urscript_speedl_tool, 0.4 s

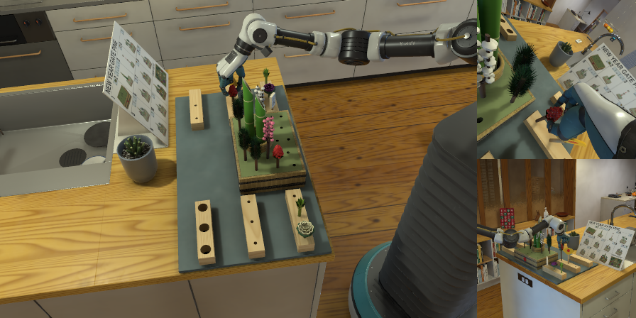R -72 902 1134, 0 100 0, -88 0 -48, 17, tips 15 25 124, 15 68 125, 7 44 66, -10 42 59, -21 40 53. Base. Camera 1054, -4 74 67, 100 6 0

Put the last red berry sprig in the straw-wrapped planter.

speedl(in_tool([0.008, -0.009, -0.066, 0.00, 0.01, 0.48]), a=5)
rq_move(250)
set_thumb([0.000, 0.000, 0.000])
set_index([0.000, 0.000, 0.000])
set_middle([0.000, 0.000, 0.000])
set_ring([0.000, 0.000, 0.000])
set_little([0.000, 0.000, 0.000])
set_base([0.000, 0.000, 0.000])
